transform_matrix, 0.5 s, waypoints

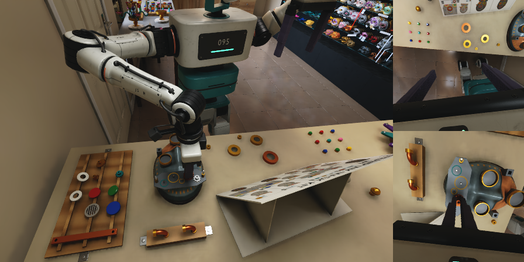R 486 -266 103, 0 0 -100, -97 23 0, 12. L 332 170 379, 0 0 -100, 0 -100 0, 128. Base. Camera 791 -383 610, -65 29 -70, 38 93 4
right matrix: -0.235 -0.972 0.001 0.486 -0.972 0.235 0.003 -0.266 -0.003 -0.001 -1.000 0.103; gripper: 0.012
left matrix: 1.000 0.001 0.000 0.332 0.001 -1.000 -0.001 0.170 0.000 0.001 -1.000 0.379; gripper: 0.128
base: 0.000 0.000 0.000

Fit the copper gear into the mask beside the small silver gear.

right matrix: -0.226 -0.974 0.001 0.486 -0.974 0.226 0.002 -0.266 -0.003 -0.001 -1.000 0.098; gripper: 0.022
